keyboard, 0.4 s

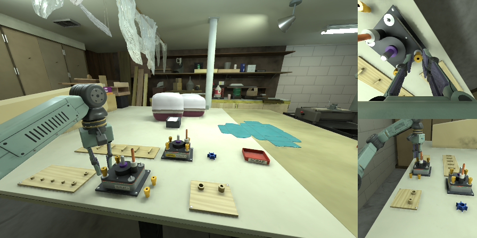R -268 278 361, 0 100 0, -74 0 -68, 24. Base. Camera 370, 0 28 96, 100 0 0

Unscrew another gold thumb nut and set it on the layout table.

> e41 x10
